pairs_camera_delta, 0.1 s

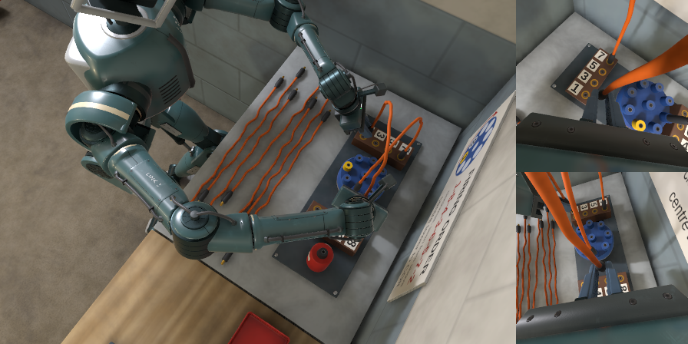R 246 66 1023, 29 -11 95, 84 50 -20, 14. L 294 -113 1169, 55 44 71, -17 89 -43, 14. Base. Camera 1139, 3 -42 -90

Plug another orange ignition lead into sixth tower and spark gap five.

R: position x=+27 y=-13 z=+26 rotation rx=-0.4 ry=+0.1 rz=+0.1 grip=-14 | L: position x=+34 y=+12 z=+12 rotation rx=+0.0 ry=+0.0 rz=-1.7 grip=-14 | base forward=+0 left=+0 turn_left=+0.0
